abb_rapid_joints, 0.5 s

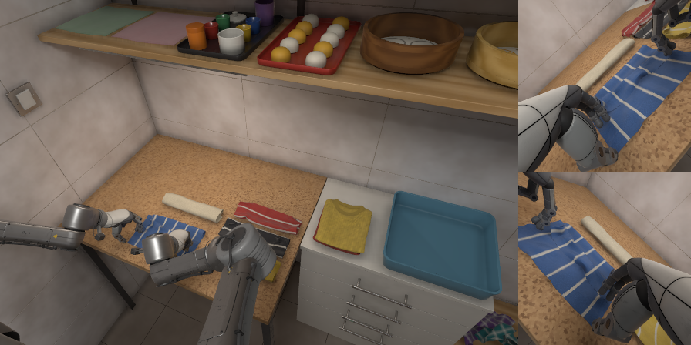R joints 82 3 -111 86 37 -61 113, 559 208 836, -2 0 -100, 97 25 -2, 41, tips 14 24 134, 26 82 136, 7 80 135, -11 44 71. L joints 39 81 -84 106 19 -22 71, 556 434 835, -2 1 -100, -97 24 2, 45, tips 14 -21 134, 26 -83 136, 7 -81 136, -11 -44 70. Torso joints 795. Base. Camera 142 -341 1806, 64 33 -69, 41 -91 -5
T_ROB_R: MoveAbsJ [82.0,3.4,-110.5,85.6,36.6,-61.4,112.8], vmax, fine, tool0;
T_ROB_R: g_MoveTo 40.8;
T_ROB_R: Set_thumb [14.2,23.7,134.2];
T_ROB_R: Set_index [25.7,81.7,135.5];
T_ROB_R: Set_middle [6.5,79.7,135.3];
T_ROB_R: Set_ring [-11.0,43.6,71.2];
T_ROB_L: MoveAbsJ [39.0,81.3,-84.0,106.3,19.0,-21.6,71.1], vmax, fine, tool0;
T_ROB_L: g_MoveTo 45.0;
T_ROB_L: Set_thumb [13.7,-21.1,134.2];
T_ROB_L: Set_index [25.6,-83.5,135.8];
T_ROB_L: Set_middle [6.9,-81.0,135.5];
T_ROB_L: Set_ring [-10.9,-43.6,70.4];
Set_torso [795.2];
Set_base [0.0,0.0,0.0];

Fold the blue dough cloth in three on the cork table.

T_ROB_R: MoveAbsJ [81.6,4.1,-111.3,87.1,33.2,-60.8,113.1], vmax, fine, tool0;
T_ROB_R: g_MoveTo 47.4;
T_ROB_R: Set_thumb [13.6,19.3,133.9];
T_ROB_R: Set_index [25.8,82.3,135.5];
T_ROB_R: Set_middle [6.6,83.1,135.4];
T_ROB_R: Set_ring [-10.9,43.8,70.9];
T_ROB_L: MoveAbsJ [36.7,81.9,-82.4,105.8,16.5,-18.0,70.4], vmax, fine, tool0;
T_ROB_L: g_MoveTo 50.3;
T_ROB_L: Set_thumb [12.8,-17.0,133.9];
T_ROB_L: Set_index [25.5,-83.9,135.7];
T_ROB_L: Set_middle [7.0,-84.2,135.5];
T_ROB_L: Set_ring [-10.9,-43.7,70.7];
